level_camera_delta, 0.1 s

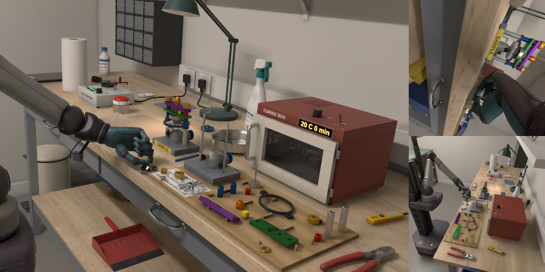R -119 438 1078, 71 37 -60, 63 5 78, 0, tips 17 38 106, 19 52 108, 7 44 67, -10 41 59, -22 40 54. Base. Camera 456, 2 31 95, 100 -7 0

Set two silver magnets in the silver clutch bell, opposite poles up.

R501500499501500501500t500502499i500498499m500500500r500501499l500500499
